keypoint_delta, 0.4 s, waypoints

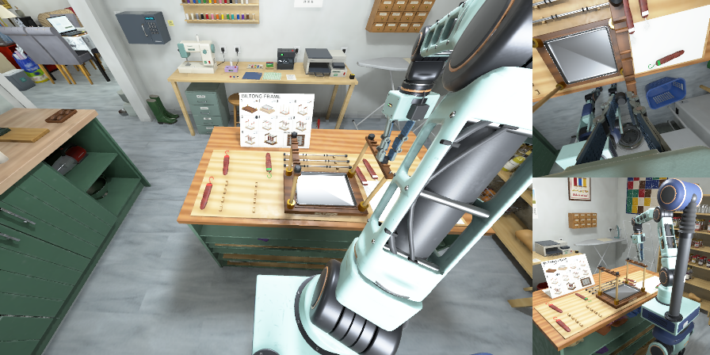R 384 383 423, 5 98 -19, 100 -5 1, 22. Base. Camera 718, 0 76 65, 100 0 0

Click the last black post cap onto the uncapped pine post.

R540512498510498497466502495 B500500500
